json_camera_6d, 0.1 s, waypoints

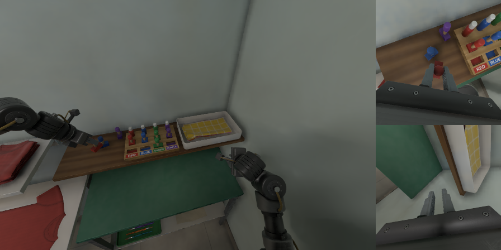R 206 157 670, 4 12 99, 4 -99 12, 18. L -437 76 661, 13 36 92, 94 25 -23, 22. Base. Head 0 41. Camera 1645, 0 -75 -66
{"right": {"position": [0.206, 0.157, 0.670], "rotation": [-0.999, -0.031, 0.041, 0.035, -0.993, 0.116], "gripper": 0.018}, "left": {"position": [-0.437, 0.076, 0.661], "rotation": [0.316, -0.899, 0.303, 0.939, 0.252, -0.232], "gripper": 0.022}, "base": [0.000, 0.000, 0.000], "head": [0.001, 0.722]}

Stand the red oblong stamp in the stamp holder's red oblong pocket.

{"right": {"position": [0.206, 0.157, 0.670], "rotation": [-0.999, -0.029, 0.037, 0.033, -0.993, 0.112], "gripper": 0.019}, "left": {"position": [-0.412, 0.076, 0.661], "rotation": [0.452, -0.855, 0.253, 0.868, 0.355, -0.348], "gripper": 0.016}, "base": [0.000, 0.000, -0.001], "head": [0.004, 0.715]}
